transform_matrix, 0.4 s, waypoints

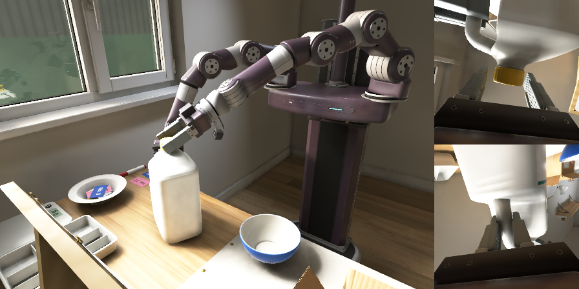R 639 -250 169, 72 68 -12, -68 73 0, 24. L 671 -197 266, 76 -43 -50, 49 87 -1, 67. Camera 1092 349 532, -70 -61 -38, -64 76 -3
right matrix: -0.091 -0.683 0.725 0.639 -0.085 0.730 0.678 -0.250 -0.992 0.000 -0.124 0.169; gripper: 0.024
left matrix: -0.439 0.486 0.756 0.671 0.232 0.874 -0.427 -0.197 -0.868 -0.012 -0.496 0.266; gripper: 0.067

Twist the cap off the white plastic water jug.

right matrix: -0.100 -0.685 0.722 0.639 -0.088 0.729 0.679 -0.250 -0.991 0.005 -0.133 0.168; gripper: 0.019
left matrix: -0.237 0.885 0.402 0.669 0.442 0.466 -0.766 -0.197 -0.865 -0.004 -0.502 0.265
